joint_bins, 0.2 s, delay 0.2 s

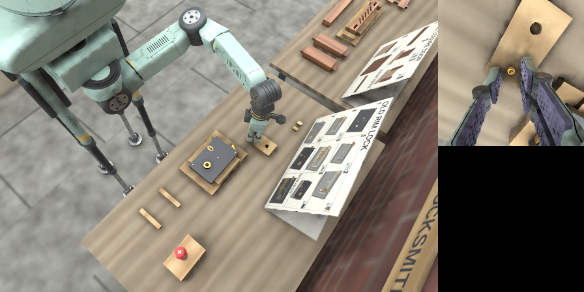R joints -81 104 84 101 76 93 -50, 662 245 37, 0 0 -100, 49 -87 0, 24. Torso joints 597. Base. Camera 847 -228 930, -26 36 -90, 78 63 3

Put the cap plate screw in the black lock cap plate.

128 128 128 128 128 128 128 0 128 128 128 128
